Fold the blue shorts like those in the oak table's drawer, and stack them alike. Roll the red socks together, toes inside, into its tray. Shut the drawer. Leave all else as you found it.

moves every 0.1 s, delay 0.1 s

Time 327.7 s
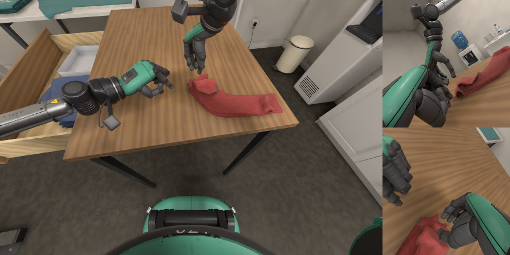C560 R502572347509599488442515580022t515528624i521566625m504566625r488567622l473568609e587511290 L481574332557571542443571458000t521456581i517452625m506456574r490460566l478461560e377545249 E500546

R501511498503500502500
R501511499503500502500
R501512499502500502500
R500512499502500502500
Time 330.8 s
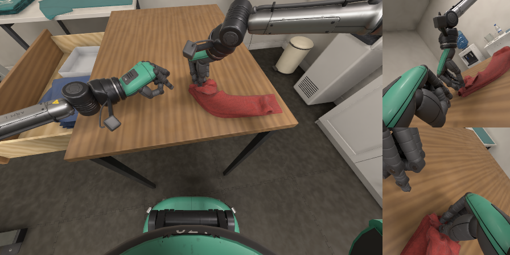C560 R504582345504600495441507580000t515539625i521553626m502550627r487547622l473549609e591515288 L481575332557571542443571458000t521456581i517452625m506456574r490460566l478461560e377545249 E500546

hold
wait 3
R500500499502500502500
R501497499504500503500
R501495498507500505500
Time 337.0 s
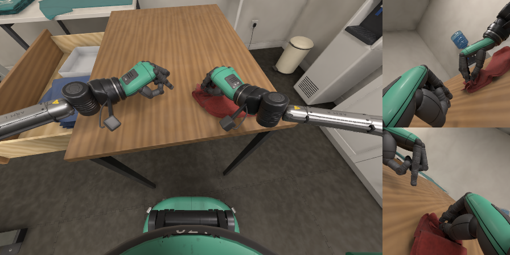C560 R510580337462576552455435562000t516541625i522554627m503548626r487547622l473549609e617541264 L481574332557571542443571458000t521456581i517452625m506456574r490460566l478461560e377545249 E500546

R495501506
R496501505
R497500505
hold
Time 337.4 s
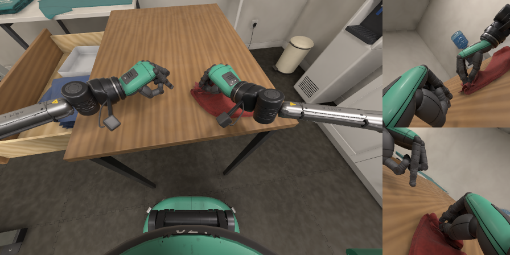C560 R509580339462576552455436562000t516541625i522554627m503548626r487547622l473549609e616541266 L481574332557571542443571458000t521456581i517452625m506456574r490460566l478461560e377545249 E500546

hold
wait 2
R499499501t506543474i497473486
R499498502t503530484i498482492m501496496r499506501l498506501
R498497502t501502496i499503498m501511499r500514501l498514501
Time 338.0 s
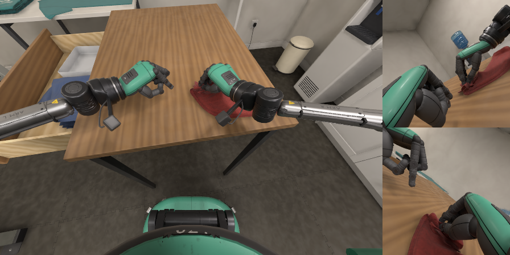C560 R508580339462577552455436562000t516541625i522554627m503548626r487547622l473549609e615541267 L481574332557571542443571458000t521456581i517452625m506456574r490460566l478461560e377545249 E500546

R498496502t499482500i498516500m501520501r499522500l499522500
R499496501t498476501i495519500m501523501r500516499l501519499
R499496501t499478501i497516499m501517500r501509499l501511499
R499497501i499506499m500506499r501506499l501505499
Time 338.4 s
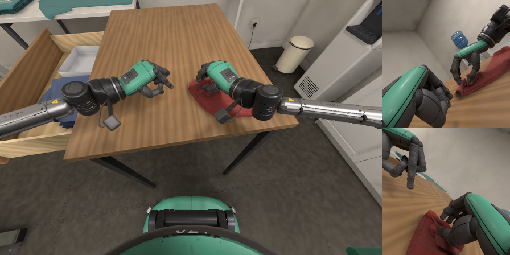C560 R508578340462577552455436562027t515527624i522570626m504570626r487568622l472572610e615540267 L481574332557571542443571458000t521456581i517452625m506456574r490460566l478461560e377545249 E500546

R499497502t500491500i499501499
R499497502i500499500r500503500
R499497502t500494501m500499500
R499497501
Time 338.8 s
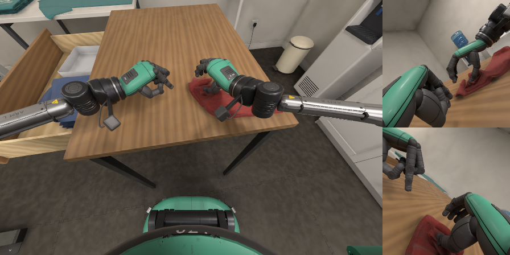C560 R507577341462577552455436562038t515520624i521573625m504573625r488573621l472574609e615540268 L481574332557571542443571458000t521456581i517452625m506456574r490460566l478461560e377545249 E500546

R499497501
hold
Rt500500501
R500499500
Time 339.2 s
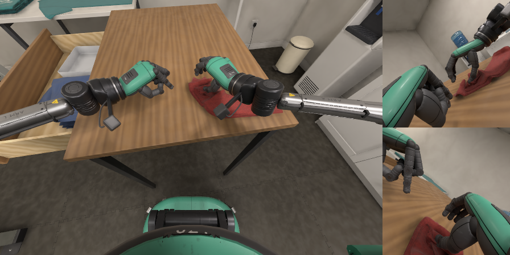C560 R507576341462577552455436562040t515518625i521573625m504572625r488573621l472575609e614540268 L481574332557571542443571458000t521456581i517452625m506456574r490460566l478461560e377545249 E500546

Rt500501500
Rt500502500
hold
Rt500502500
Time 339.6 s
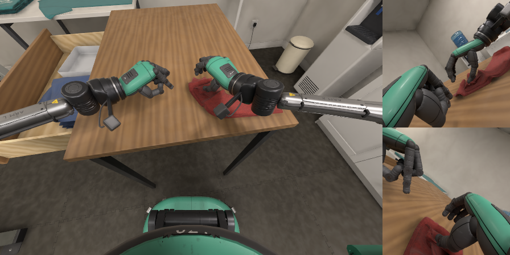C560 R507576341462577552455436562037t515520625i521573625m504572625r488573621l472575609e614539268 L481574332557571542443571458000t521456581i517452625m506456574r490460566l478461560e377545249 E500546

hold
R500499500499500499500
R500497500497500498500
R500494500495500496500
R499491500492500495500
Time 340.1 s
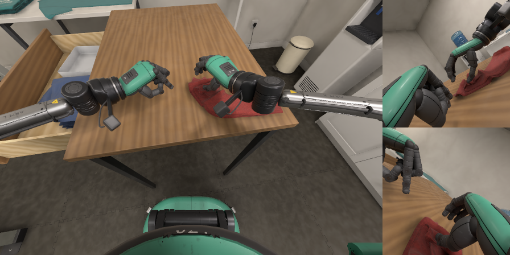C560 R507575341464579549453439564037t515520625i521573625m504572625r488573621l472575609e614537269 L481574332557571542443571458000t521456581i517452625m506456574r490460566l478461560e377545249 E500546

R499490500490500493500
R499489501488500492500
R499489501487500491500e489464512
R498491501486500490500
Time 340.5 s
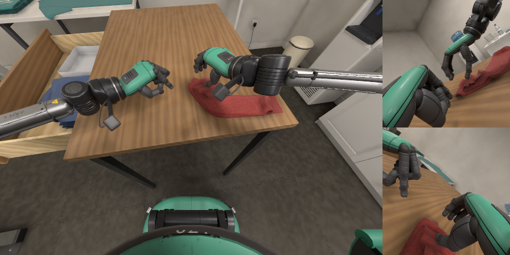C560 R507572341475591534447458573037t515520625i521573625m504572625r488573621l472575609e611525273 L481574332557571542443571458000t521456581i517452625m506456574r490460566l478461560e377545249 E500546

R498493502485500490500t500501500
R497495502485500490500
R497495503485500490500
R496496503485500490500
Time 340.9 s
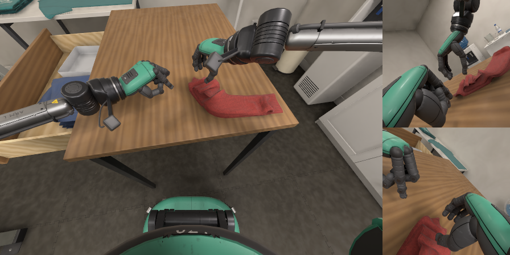C560 R507570342488598517443479579036t515521625i521573625m504572625r488573621l472575609e604514279 L481574332557571542443571458000t521456581i517452625m506456574r490460566l478461560e377545249 E500546

R495496504485500490500e476480515
R495497505485500490500e474485516
R495497506485500490500e472488514
R495498506485500490500
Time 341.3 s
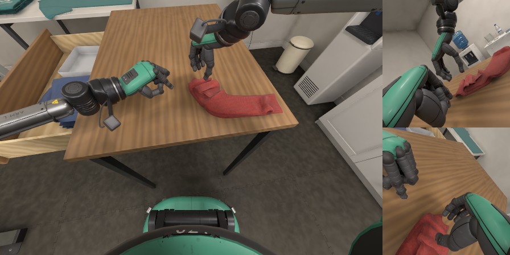C560 R506570343503600497441504581036t515521625i521573625m504572625r488573621l472575609e594508285 L481574332557571542443571458000t521456581i517452625m506456574r490460566l478461560e377545249 E500546

R495498506485500490500
R495500505485500490500
R495500505486500490500
R495501506486499490500
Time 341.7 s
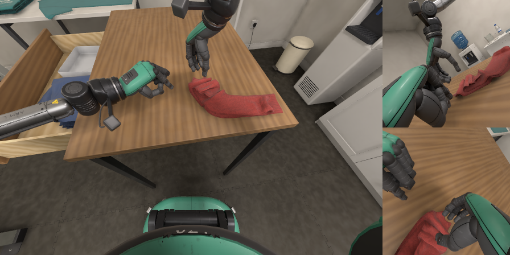C560 R504569345519595474444532577036t515521625i521573625m504572625r488573621l472575609e582507291 L481574332557571542443570458000t521456581i517452625m506456574r490460566l478461560e377545249 E500546

R495501506486500490500
R495502507486500490500
R495502506486500490500
R495503506487500490500
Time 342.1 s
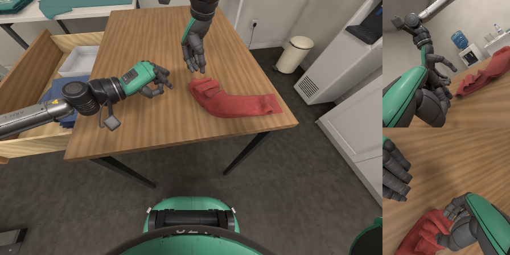C560 R503570347530586458450552569036t515521625i521573625m504572625r488573621l472575609e566510296 L481574332557571542443570458000t521456581i517452625m506456574r490460566l478461560e377545249 E500546

R496503506488500491500
R496503506489500492500
R497502505491500494500
R498502504494500495500
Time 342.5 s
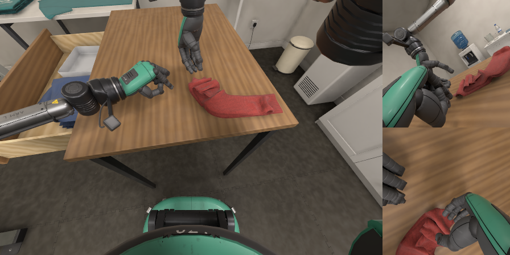C560 R501571349540573444457568559036t515521625i521573625m504572625r488573621l472575609e549515297 L481574332557571542443570458000t521456581i517452625m506456574r490460566l478461560e377545249 E500546

R499501502496500497500
hold
hold
hold
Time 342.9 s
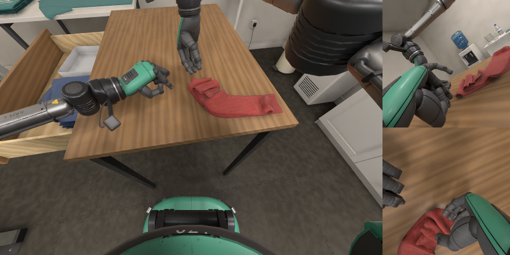C560 R501571349541571443458571557036t515521625i521573625m504572625r488573621l472575609e544517297 L481574332557571542443571458000t521456581i517452625m506456574r490460566l478461560e377545249 E500546

R500499501501500500500
R500500502502500501500
R500500503503500502500
R500500504503500502500e507503501
R500500505503500502500
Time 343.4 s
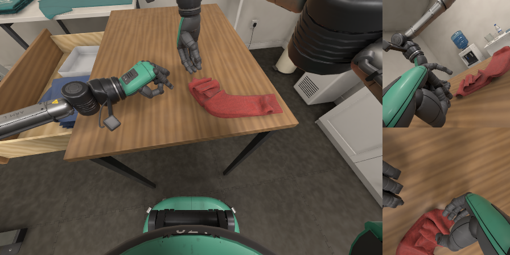C560 R501571350540573445457568559036t515521625i521573625m504572625r488573621l472575609e546517297 L481574332557571542443571458000t521456581i517452625m506456574r490460566l478461560e377545249 E500546

R499502506504500503500
R500503506505500503500
R500503505505500503500
R500503504504500503500
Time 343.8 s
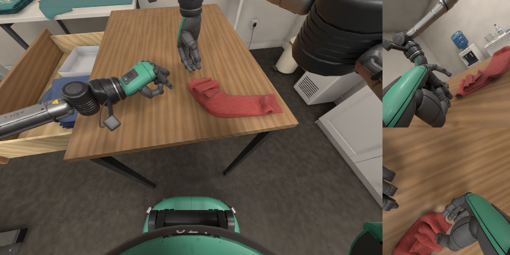C560 R501572353537577449455563563036t515521625i521573625m504572625r488573621l472575609e549518298 L481574332557571542443571458000t521456581i517452625m506456574r490460566l478461560e377545249 E500546

R500505504504500503500
R501508504504500503500
R500511504504500503500
R501513503503500502500
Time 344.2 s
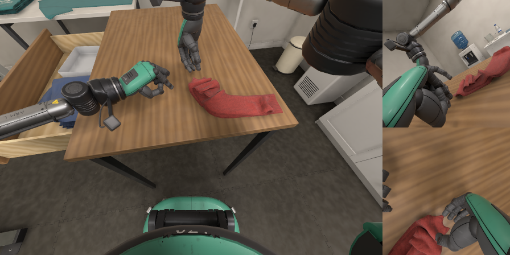C560 R501576355534582454452557566036t515521625i521573625m504572625r488573621l472575609e553518298 L481574332557571542443571458000t521456581i517452625m506456574r490460566l478461560e377545249 E500546

R502512500
R504509496499500499500
R506505493497500498500
R506502491496500497500
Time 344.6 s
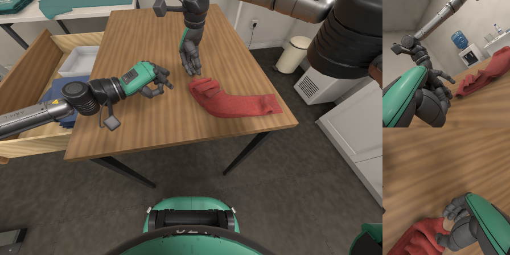C560 R502580354534582453452558566036t515521625i521573625m504572625r488573621l472575609e555520299 L481574332557571542443571458000t521456581i517452625m506456574r490460566l478461560e377545249 E500546

R505501492495500497500
R505500492495500497500
R505500492495500497500
R506499492496500497500
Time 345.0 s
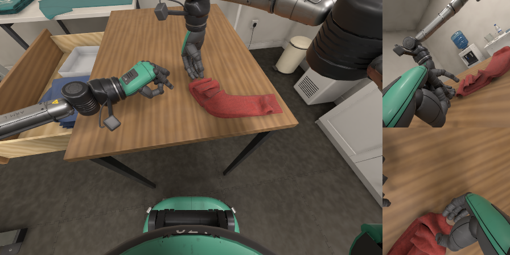C560 R504580350538577448455564562036t515521625i521573625m504572625r488573621l472575609e555520299 L481574332557571542443571458000t521456581i517452625m506456574r490460566l478461560e377545249 E500546

R505499492496500497500
R505499493496500497500
R504499494496500497500
R503499496497500498500
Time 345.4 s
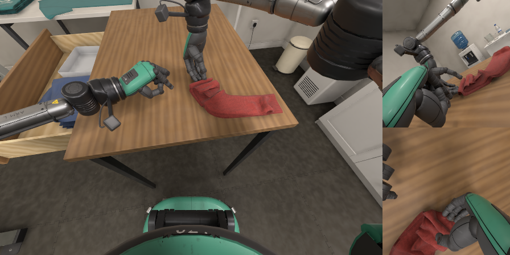C560 R507579347541572444457569559036t515521625i521573625m504572625r488573621l472575609e555520299 L481574332557571542443571458000t521456581i517452625m506456574r490460566l478461560e377545249 E500546

R502499497498500499500
R501499498
hold
hold
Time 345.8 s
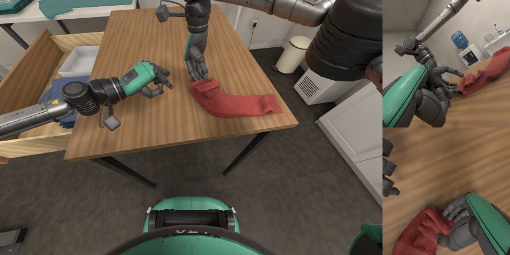C560 R507579346541571443458570557036t515521625i521573625m504572625r488573621l472575609e555520299 L481574332557571542443571458000t521456581i517452625m506456574r490460566l478461560e377545249 E500546

hold
R501500499503500501500t500502499r500496500l500496500
R501500498506500503500t500510498i500496500m500498500r500495500l500495500
R502500497509500506500t500502500i500498500r500499500l500498500e529490497
R503500496511500509500t500506499i500497499r500497500l500497500
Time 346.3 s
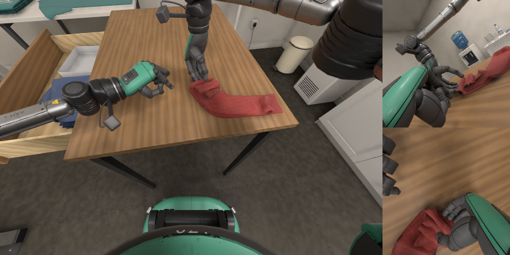C560 R507579346539575447456566561029t515527624i521571625m504571625r488569621l472571609e561518298 L481574332557571542443571458000t521456581i517452625m506456574r490460566l478461560e377545249 E500546

R503501496513500510500t501516496i500491498m500495499r500497500l500497500
R503501496514500510500t500498500i500499500m500499500r500501500l500501500
R502501497514500509500
R502501497514500510500
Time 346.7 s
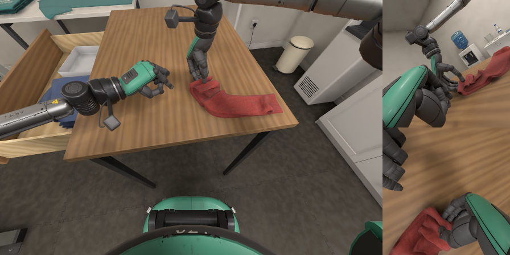C560 R508580345528588462448548571020t516532623i521566624m504568625r488568622l472570609e576516295 L481574332557571542443571458000t521456581i517452625m506456574r490460566l478461560e377545249 E500546

R502503497513500510500
R503503497513501510500
R502503497513501509500
R502503497513500509500
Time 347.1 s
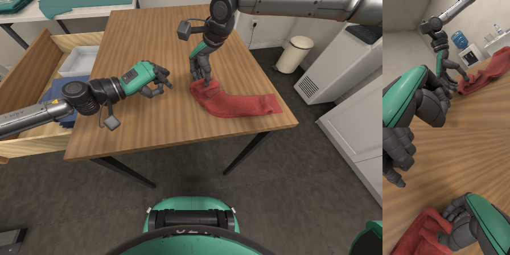C560 R508581345515597479443526578029t515525624i521569625m504569625r488570622l472571609e588517290 L481574332557571542443571458000t521456581i517452625m506456574r490460566l478461560e377545249 E500546

R502503498511500507500e518501490
R502502498508500506500
R500501499
hold
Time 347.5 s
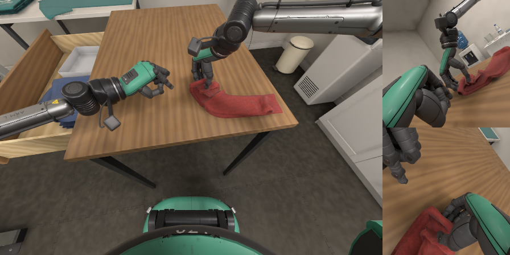C560 R508582345505600493441509580029t515525624i521569625m504569625r488570622l472571609e594518287 L481574332557571542443571458000t521456581i517452625m506456574r490460566l478461560e377545249 E500546

hold
Rt499499501
hold
Rt500504500i500497500m500495500r500495500l500495500
R501500499t500505500
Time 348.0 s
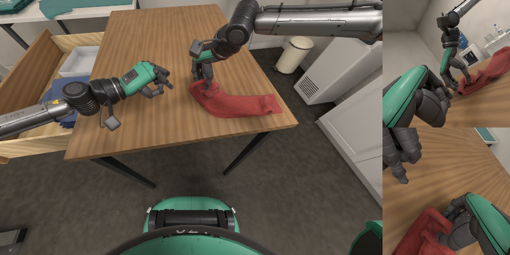C560 R508583345505600493441509580029t515524625i521569625m504569625r488570622l472571609e594518287 L481575332557571542443571458000t521456581i517452625m506456574r490460566l478461560e377545249 E500546

Rt500506500i500496500m500495500r500495500l500495500
R501500499t500505500i500496500m500495500r500495500l500495500
R501501499t500505500m500495500r500495500l500495500
R501501499t500506499i500496500m500495500r500495500l500495500
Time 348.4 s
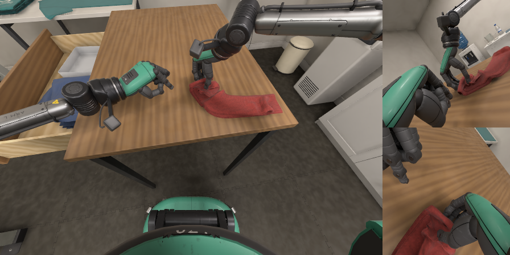C560 R508582344505600493441509580019t515529625i521564625m504562625r488563622l472564609e595518287 L481575332557571542443571458000t521456581i517452625m506456574r490460566l478461560e377545249 E500546

R501501499t500506499i500496500m500495500r500495500l500495500
R501501499t500506499i500496500m500495500r500495500l500495500
R501501499t500505500i500496500m500495500r500495500l500495500
R501501499i500496500m500495500r500495500l500495500
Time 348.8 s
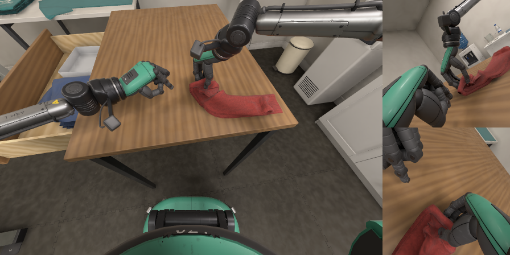C560 R509583344505600493441509580009t515534624i521559625m504556625r488557622l472558609e595518287 L481575332557571542443571458000t521456581i517452625m506456574r490460566l478461560e377545249 E500546

R502501499t500505500i500496500m500495500r500495500l500495500
R502501499t501506500i500495500m500494500r500495500l500495500
Rt501507500i500495500m500493499r500495500l500495500
Rt500503499i500494499r500495500
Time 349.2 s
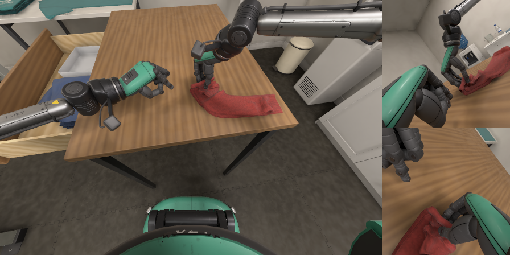C560 R509582343505600493441509580004t515536625i521556626m504553627r487551622l472552609e596518286 L481575332557571542443571458000t521456581i517452625m506456574r490460566l478461560e377545249 E500546

Ri500492499m500496498
hold
Ri500493498
Rt502521493i499491496m501492496
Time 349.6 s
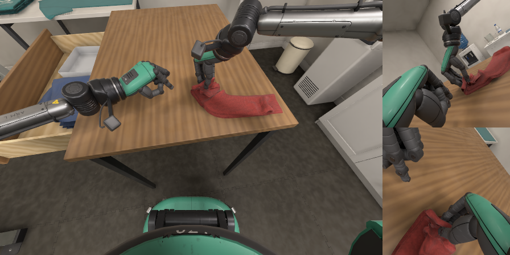C560 R509582343505600493441509580003t514533625i521552626m503551627r487547622l472549609e596518286 L481575332557571542443571458000t521456581i517452625m506456574r490460566l478461560e377545249 E500546

Rt505536484i498483492m502488494
Rt507547474i497477488m502485492
Rm501484491
hold
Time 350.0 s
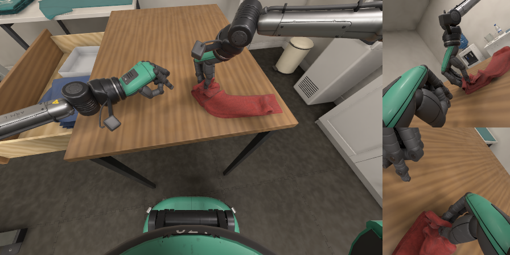C560 R509582343505600493441509580001t515536625i521552626m505552627r487547622l472549609e596518286 L481575332557571542443571458000t521456581i517452625m506456574r490460566l478461560e377545249 E500546

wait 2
R500498499503500502500
R501494498505500504500
R501491498508500506500
R501488498511500507500
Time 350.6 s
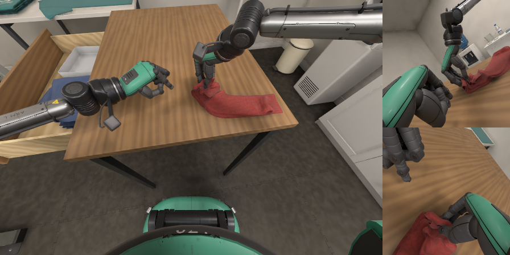C560 R509581343502600497441503581001t515536625i521552626m505552627r487547622l472549609e599518284 L481575332557571542443571458000t521456581i517452625m506456574r490460566l478461560e377545249 E500546

R501489497512500508500
R501490496512500508500
R502492495511500508500
R502493494511500508500
